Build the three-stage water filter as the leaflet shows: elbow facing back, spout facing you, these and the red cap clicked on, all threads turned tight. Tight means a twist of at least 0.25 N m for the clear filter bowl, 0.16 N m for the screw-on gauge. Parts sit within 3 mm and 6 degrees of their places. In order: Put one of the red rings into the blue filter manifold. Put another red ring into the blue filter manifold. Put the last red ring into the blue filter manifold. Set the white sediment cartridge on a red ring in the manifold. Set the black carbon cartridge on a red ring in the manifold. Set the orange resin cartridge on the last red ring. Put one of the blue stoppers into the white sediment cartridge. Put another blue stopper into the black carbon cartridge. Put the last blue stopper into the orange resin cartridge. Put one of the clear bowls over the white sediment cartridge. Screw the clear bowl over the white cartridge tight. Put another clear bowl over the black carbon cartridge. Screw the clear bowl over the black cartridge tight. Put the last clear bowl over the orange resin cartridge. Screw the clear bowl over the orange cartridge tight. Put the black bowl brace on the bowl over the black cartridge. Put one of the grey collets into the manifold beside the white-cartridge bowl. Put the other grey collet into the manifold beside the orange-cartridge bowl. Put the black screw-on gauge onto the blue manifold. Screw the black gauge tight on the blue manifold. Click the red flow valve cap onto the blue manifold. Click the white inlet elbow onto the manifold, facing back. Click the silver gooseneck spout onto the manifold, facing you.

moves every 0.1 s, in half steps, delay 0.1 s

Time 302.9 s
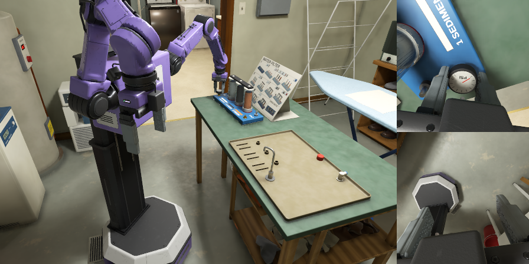C530 R471582380500600500456500410094e428518454 L531668662500600500404500528040e501554609

hold
L498500500500496500511
L498500500500488500500
L498502498500450500500
L498500498500408500500
L497498496500376500500
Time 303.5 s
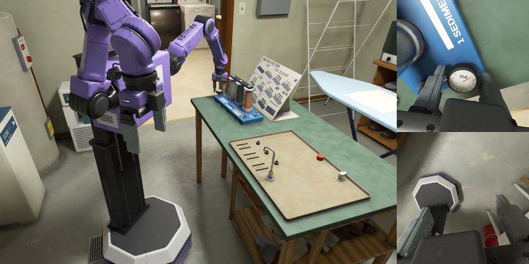C530 R471581380500600500456500410094e428518454 L532668662500600500402500520051e502554608

L497498495502364500500
L496496493502360500500
L496496489502360500500e538526478
L498494488502360500500e537532482
L498494488500360500500e532538489
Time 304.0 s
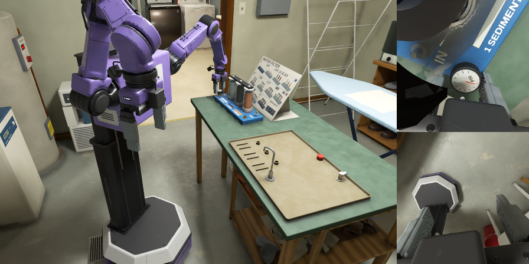C530 R471581381500600500456500410094e429518450 L531668663500600500426500432051e509553602

L498494490500358498500e530544496
L498496492500358498500
L497500496500360498500
L496502501500360498500
L496504503500360498500
